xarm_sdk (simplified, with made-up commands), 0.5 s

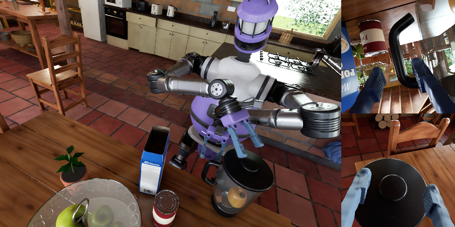R 505 189 1159, 31 76 -57, 93 -38 0, 77. L 493 87 1024, 89 17 -42, -19 98 0, 40. Camera 987 140 1525, -72 -37 -58, -54 83 14
right.set_servo_cartesian([505.1, 188.6, 1158.8, -179.9, -55.2, 67.9])
right.set_gripper_position(652)
left.set_servo_cartesian([493.1, 87.3, 1023.8, -179.4, 64.9, -168.6])
left.set_gripper_position(338)

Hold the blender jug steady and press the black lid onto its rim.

right.set_servo_cartesian([490.5, 152.9, 1201.8, -179.5, -55.1, 67.6])
left.set_servo_cartesian([455.6, 80.5, 1049.7, -179.6, 64.9, -168.6])
